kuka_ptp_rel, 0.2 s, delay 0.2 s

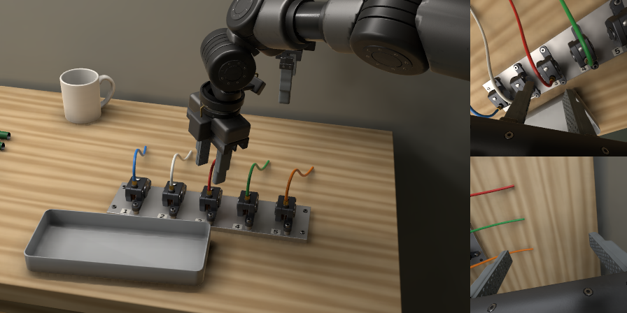R joints 111 -23 135 90 54 19 -155, 578 -257 151, 0 0 -100, 0 -100 0, 110. L joints 94 -16 -136 37 -53 34 21, 678 -2 110, 12 -7 -99, -69 71 -13, 42. Torso joints 808. Camera 507 918 753, 12 -82 -55, -99 -17 4

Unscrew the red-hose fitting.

R: PTP_REL {A1 0.03, A2 -0.01, A3 -0.02, A4 0.09, A5 0.01, A6 -0.05, A7 -0.06}
L: PTP_REL {A1 -1.82, A2 -0.82, A3 -1.53, A4 -2.39, A5 0.95, A6 0.73, A7 -0.14}
L: GRIP(20.2)
